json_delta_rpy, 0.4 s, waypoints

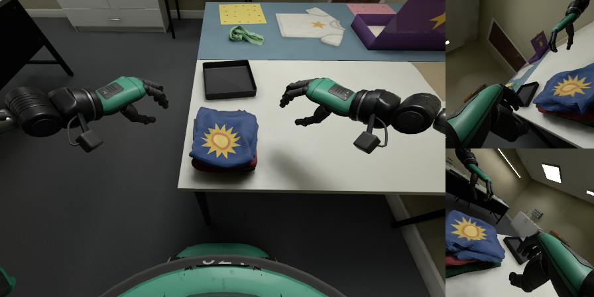R 457 -177 944, 33 33 -88, 63 62 47, 43, tips 15 18 124, 21 76 125, 4 76 125, -13 76 122, -28 79 109. L 455 165 950, 33 -29 -90, -67 59 -44, 31, tips 15 -24 124, 21 -70 125, 4 -70 125, -12 -70 121, -28 -72 109. Base. Head 0 51. Camera 121 0 1298, 54 0 -84, 0 -100 0

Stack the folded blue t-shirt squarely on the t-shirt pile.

{"right": {"position": {"x": 16.3, "y": 3.6, "z": -58.4}, "rotation": {"roll": 13.1, "pitch": -13.2, "yaw": 18.8}, "thumb": {"thumb_x": 0.1, "thumb_y": -0.6, "thumb_z": 0.0}, "index": {"index_x": 0.0, "index_y": 0.0, "index_z": -0.5}, "middle": {"middle_x": 0.0, "middle_y": 0.2, "middle_z": 0.0}, "ring": {"ring_x": 0.0, "ring_y": 0.2, "ring_z": -0.1}, "little": {"little_x": 0.1, "little_y": 0.3, "little_z": 0.0}}, "left": {"position": {"x": -0.1, "y": 0.1, "z": 0.0}, "thumb": {"thumb_x": 0.1, "thumb_y": 0.2, "thumb_z": 0.0}, "index": {"index_x": 0.0, "index_y": -0.1, "index_z": 0.0}, "middle": {"middle_x": 0.0, "middle_y": -0.1, "middle_z": 0.0}, "ring": {"ring_x": 0.0, "ring_y": -0.1, "ring_z": 0.0}, "little": {"little_x": 0.1, "little_y": -0.2, "little_z": 0.0}}, "head": {"pan": 0.0, "tilt": -0.1}}
